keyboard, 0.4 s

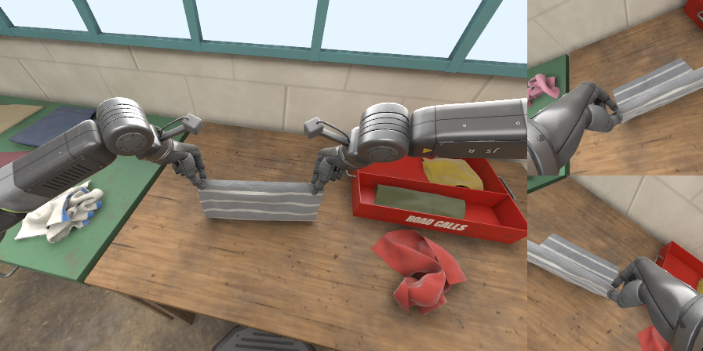R 123 416 328, -26 94 -23, 5 25 97, 0, tips 16 38 125, 17 53 126, 6 44 68, -10 41 61, -21 40 55. L -154 416 342, 25 93 -26, -5 -25 -97, 0, tips 16 -41 124, 16 -56 125, 6 -44 67, -10 -41 60, -22 -40 54. Base. Head 4 46. Camera 1377, 0 75 66, 100 0 0

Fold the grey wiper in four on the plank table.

R> d2 f29 w22 k7 L> d3 f28 w23 k7
